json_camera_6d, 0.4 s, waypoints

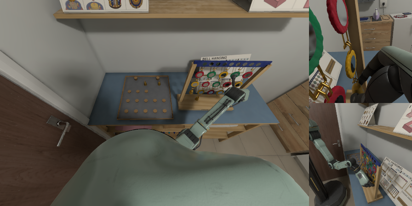R 564 -80 751, 11 -14 98, 99 13 -9, 11, tips 20 34 148, 21 73 150, 8 54 76, -13 52 68. Base. Camera 1550, 0 -54 -84
{"arm": {"position": [0.564, -0.080, 0.751], "rotation": [0.114, -0.981, -0.156, 0.988, 0.129, -0.087], "gripper": 0.011, "thumb": [0.020, 0.034, 0.148], "index": [0.021, 0.073, 0.150], "middle": [0.008, 0.054, 0.076], "ring": [-0.013, 0.052, 0.068]}, "base": [0.000, 0.000, 0.000]}

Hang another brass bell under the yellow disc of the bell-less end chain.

{"arm": {"position": [0.564, -0.080, 0.751], "rotation": [0.114, -0.981, -0.156, 0.988, 0.129, -0.087], "gripper": 0.019, "thumb": [0.020, 0.027, 0.148], "index": [0.020, 0.081, 0.150], "middle": [0.008, 0.055, 0.078], "ring": [-0.013, 0.051, 0.070]}, "base": [0.000, 0.000, 0.000]}
